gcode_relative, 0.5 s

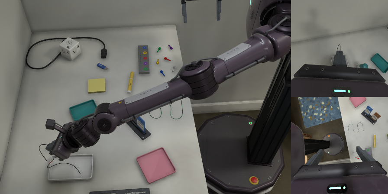R 313 19 359, -15 32 -94, 99 9 -13, 110. L 769 528 176, 71 -8 -70, -12 -99 0, 0. Base. Camera 365 1060 1156, 10 -62 -78, -99 -14 -1

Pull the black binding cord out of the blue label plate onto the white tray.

T1 G91 G1 X-0.5 Y0.2 Z0.1
T2 G91 G1 X-60.8 Y-5.9 Z-72.5
